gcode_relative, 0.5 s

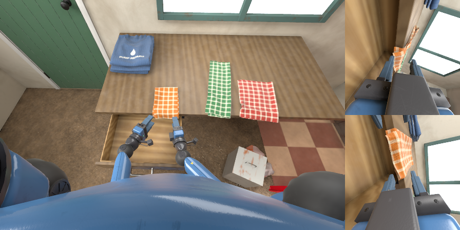R 467 5 817, 95 21 -25, 25 1 97, 45. L 471 143 817, 88 -43 -21, 24 1 97, 45. Base. Camera 94 3 1595, 47 2 -88, 4 -100 0

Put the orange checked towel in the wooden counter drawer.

T1 G91 G1 X-1.1 Y0.5 Z-1.4 A0.1 B-0.5 C0.1 S45.2
T2 G91 G1 X-1.3 Y0.0 Z-1.9 A0.3 B-0.2 C0.6 S45.2
